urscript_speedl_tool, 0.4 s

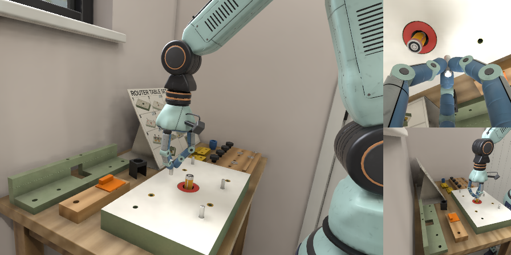R -25 222 538, 0 100 1, -100 0 -9, 4, tips 0 -9 146, 9 5 146, -9 5 146. Base. Camera 312, 2 23 97, 99 -10 0

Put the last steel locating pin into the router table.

speedl(in_tool([0.172, 0.139, 0.012, 0.01, 0.00, 0.00]), a=5)
rq_move(236)
set_thumb([0.000, 0.000, 0.000])
set_index([0.000, 0.000, 0.000])
set_middle([0.000, 0.000, 0.000])
set_base([0.000, 0.000, 0.000])
